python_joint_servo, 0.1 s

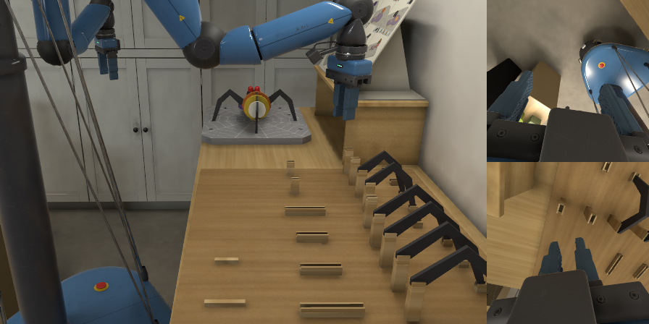R joints 31 27 83 1 -111 -27, 515 -477 169, 0 1 -100, -7 -100 -1, 22. L joints 47 -10 123 0 -112 -47, 271 420 126, 0 1 -100, 0 -100 -1, 94. Torso joints 760. Base. Camera -236 -1205 470, 51 77 -38, 84 -55 1
right.servo_j([0.545, 0.475, 1.446, 0.010, -1.932, -0.468])
right.gripper.move(0.022)
left.servo_j([0.821, -0.183, 2.151, -0.001, -1.962, -0.822])
left.gripper.move(0.094)
torso.move(0.760)
base.move(0.000, 0.000, 0.000)

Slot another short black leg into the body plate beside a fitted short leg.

right.servo_j([0.640, 0.563, 1.282, 0.002, -1.844, -0.275])
